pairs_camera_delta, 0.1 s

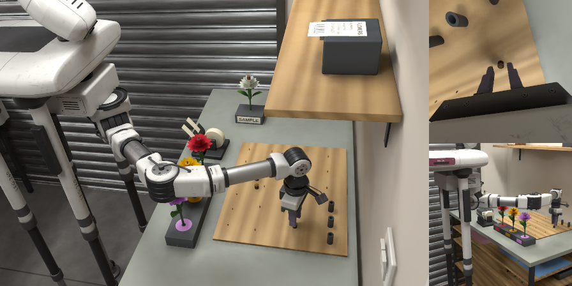R 246 230 1246, 10 80 59, -49 56 -67, 29. Base. Camera 997, -10 -80 -60

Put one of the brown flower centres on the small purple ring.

position x=+0 y=+2 z=+1 | base forward=+0 left=+0 turn_left=+0.0
